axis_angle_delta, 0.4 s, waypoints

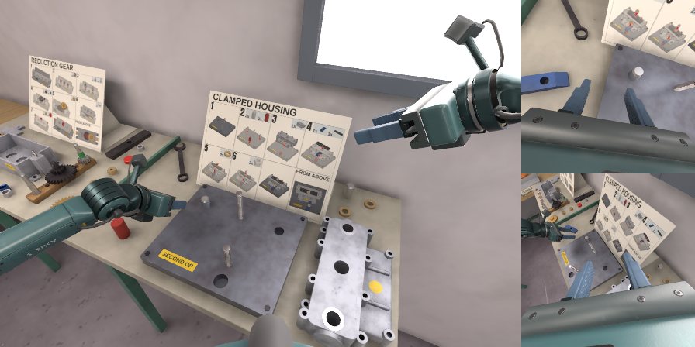R 467 -164 1222, 56 57 -61, 72 -69 2, 49. L 556 251 942, 65 -21 -73, -31 -95 0, 56. Base. Head 2 41. Camera 113 3 1434, 75 2 -66, 3 -100 0

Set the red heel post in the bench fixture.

right position: 8.3 -3.8 -12.2; rotation: -0.14 0.32 -0.94 9.2
left position: -6.0 12.3 -0.1; rotation: 0.10 0.33 0.94 7.9
base: 0.0 0.0 0.0
